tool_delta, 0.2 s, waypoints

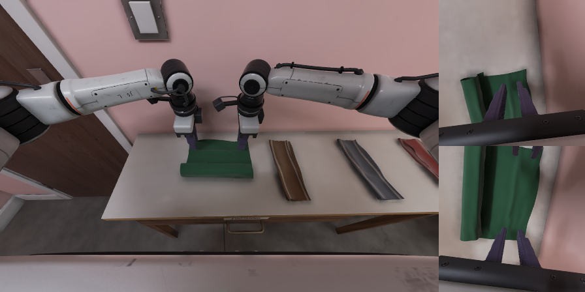R 81 423 346, 0 100 9, 1 -9 100, 26. L -96 423 348, 0 100 9, 1 -9 100, 26. Base. Head 0 52. Camera 1277, 0 79 61, 100 0 0

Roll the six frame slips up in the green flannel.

R497512504501500500500 L503512504501500500500 B500500500
